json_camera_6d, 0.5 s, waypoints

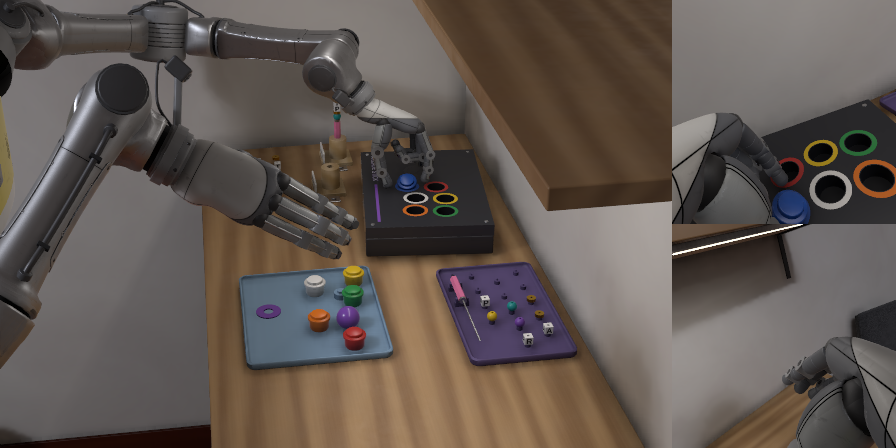R -34 -15 1219, 58 34 75, 68 31 -67, 104, tips 9 -10 133, 25 112 135, 7 113 135, -11 113 131. L 122 -81 1945, 13 96 23, -98 16 -9, 31, tips 13 -18 134, 17 -83 135, 6 -47 80, -11 -43 71. Base. Camera 1680, -2 -88 -47
{"right": {"position": [-0.034, -0.015, 1.219], "rotation": [0.458, -0.888, 0.045, 0.677, 0.315, -0.666], "gripper": 0.104, "thumb": [0.009, -0.010, 0.133], "index": [0.025, 0.112, 0.135], "middle": [0.007, 0.113, 0.135], "ring": [-0.011, 0.113, 0.131]}, "left": {"position": [0.122, -0.081, 1.945], "rotation": [0.127, 0.215, -0.968, -0.983, 0.156, -0.094], "gripper": 0.031, "thumb": [0.013, -0.018, 0.134], "index": [0.017, -0.083, 0.135], "middle": [0.006, -0.047, 0.080], "ring": [-0.011, -0.043, 0.071]}, "base": [0.000, 0.000, 0.000]}

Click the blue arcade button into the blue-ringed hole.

{"right": {"position": [-0.034, -0.015, 1.218], "rotation": [0.457, -0.888, 0.045, 0.677, 0.314, -0.666], "gripper": 0.104, "thumb": [0.009, -0.010, 0.133], "index": [0.025, 0.112, 0.135], "middle": [0.007, 0.113, 0.135], "ring": [-0.011, 0.113, 0.131]}, "left": {"position": [0.122, -0.080, 1.945], "rotation": [0.128, 0.213, -0.969, -0.983, 0.157, -0.096], "gripper": 0.023, "thumb": [0.014, -0.023, 0.134], "index": [0.017, -0.077, 0.135], "middle": [0.006, -0.047, 0.080], "ring": [-0.011, -0.043, 0.071]}, "base": [0.000, 0.000, 0.000]}
